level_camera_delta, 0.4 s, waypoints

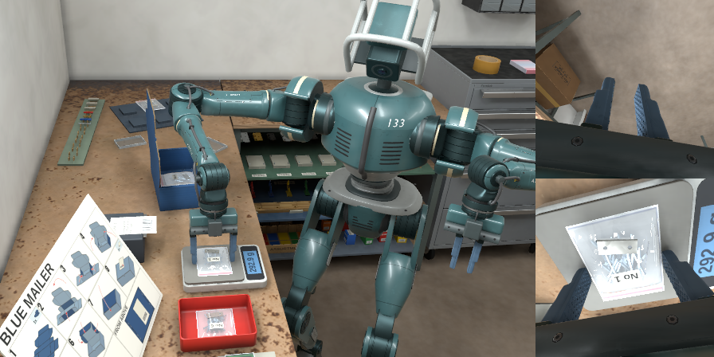R -79 868 1115, 3 99 -16, 98 0 19, 81. L 463 741 970, -8 98 -19, 92 0 -39, 24. Base. Camera 913, 3 50 87, 100 -6 0

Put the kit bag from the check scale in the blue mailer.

R508427495500504500496 L500500500 B500500500
